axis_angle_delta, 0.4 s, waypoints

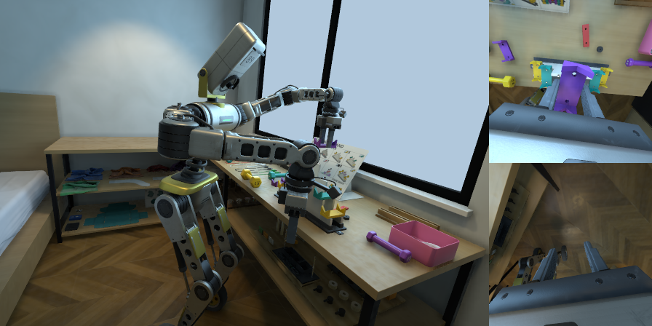R 481 -309 148, -1 0 -100, 14 -99 0, 52. L 484 229 307, 0 0 -100, 66 -75 0, 41. Base. Camera 572 -884 471, -37 89 -25, 91 40 8

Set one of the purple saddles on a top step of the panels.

right position: 0.0 0.1 0.0; rotation: 0.09 -1.00 0.02 0.5
left position: 0.6 -6.3 -3.0; rotation: -0.06 0.01 1.00 5.6; gripper: 3.1
base: 0.0 0.0 0.0
